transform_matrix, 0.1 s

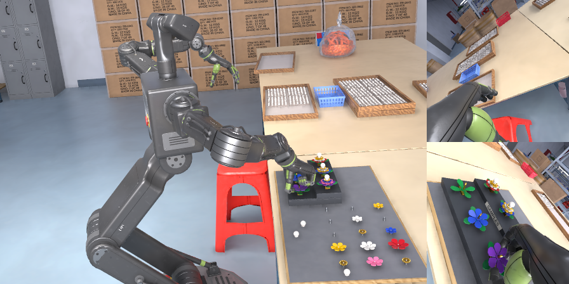R 381 -276 42, -1 0 -100, 95 32 -1, 24, tips 17 19 107, 16 74 108, 6 43 69, -10 41 61, -22 40 55. L 313 456 254, 0 0 -100, -100 0 0, 96, tips 15 12 123, 21 -106 124, 4 -106 125, -13 -107 122, -28 -104 102. Base. Camera -153 -1725 815, 17 92 -35, 97 -21 -9
right matrix: -0.323 0.946 -0.009 0.381 0.946 0.323 -0.001 -0.276 0.001 -0.009 -1.000 0.042; gripper: 0.024; thumb: 0.017 0.019 0.107; index: 0.016 0.074 0.108; middle: 0.006 0.043 0.069; ring: -0.010 0.041 0.061; little: -0.022 0.040 0.055
left matrix: 0.000 -1.000 0.000 0.313 -1.000 0.000 -0.001 0.456 0.001 0.000 -1.000 0.254; gripper: 0.096; thumb: 0.015 0.012 0.123; index: 0.021 -0.106 0.124; middle: 0.004 -0.106 0.125; ring: -0.013 -0.107 0.122; little: -0.028 -0.104 0.102
base: 0.000 0.000 0.000

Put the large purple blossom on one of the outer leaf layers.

right matrix: -0.323 0.946 -0.007 0.382 0.946 0.323 -0.001 -0.276 0.001 -0.007 -1.000 0.040; gripper: 0.021; thumb: 0.016 0.021 0.106; index: 0.016 0.071 0.107; ring: -0.010 0.041 0.062; little: -0.021 0.040 0.055
left matrix: 0.000 -1.000 -0.001 0.314 -1.000 0.000 -0.001 0.456 0.001 0.001 -1.000 0.254
